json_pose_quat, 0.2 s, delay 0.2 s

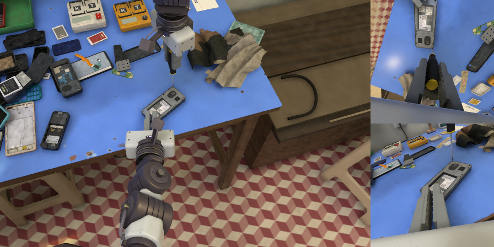R 481 371 22, 24 92 -30, 97 -26 0, 6. L 559 437 112, 0 0 -100, -29 96 0, 21. Camera 413 -76 752, 17 46 -87, 95 -30 2
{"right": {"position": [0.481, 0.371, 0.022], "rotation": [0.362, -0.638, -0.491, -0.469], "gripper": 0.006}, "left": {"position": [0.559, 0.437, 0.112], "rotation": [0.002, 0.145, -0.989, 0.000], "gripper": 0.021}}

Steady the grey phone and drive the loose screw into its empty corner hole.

{"right": {"position": [0.481, 0.370, 0.016], "rotation": [0.358, -0.641, -0.494, -0.465], "gripper": 0.008}, "left": {"position": [0.559, 0.435, 0.110], "gripper": 0.000}}
